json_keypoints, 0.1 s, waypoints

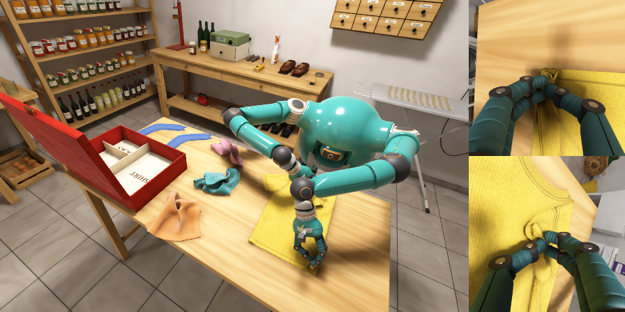R 390 -7 42, -32 64 -70, -30 64 71, 0, tips 0 -8 145, 12 4 146, -12 3 146. L 685 63 33, 31 44 -84, 7 -89 -44, 0, tips 0 4 142, 12 -6 144, -12 -7 144. Base. Camera 1116 -7 714, -68 -37 -63, -51 86 5
{"right": {"points": [427.5, -83.9, 126.1, 392.5, -13.8, 34.7, 386.5, -1.1, 48.9], "thumb": [0.0, -8.4, 144.8], "index": [11.5, 3.7, 146.1], "middle": [-11.5, 2.9, 145.9]}, "left": {"points": [647.6, 10.4, 133.7, 685.9, 54.2, 28.3, 684.6, 72.1, 37.2], "thumb": [0.0, 4.1, 141.6], "index": [11.5, -6.4, 144.2], "middle": [-11.5, -7.2, 144.5]}, "base": [0.0, 0.0, 0.000]}

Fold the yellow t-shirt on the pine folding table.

{"right": {"points": [427.2, -67.3, 138.6, 392.4, 2.2, 46.6, 386.3, 15.2, 61.0], "thumb": [0.0, 17.4, 129.5], "index": [11.5, -16.2, 135.2], "middle": [-11.5, -16.8, 135.2]}, "left": {"points": [647.7, 23.1, 136.3, 686.0, 65.8, 30.4, 684.6, 83.8, 39.1], "thumb": [0.0, -12.8, 131.5], "index": [11.5, 8.1, 136.9], "middle": [-11.5, 8.8, 136.4]}, "base": [-0.1, -0.4, 0.000]}
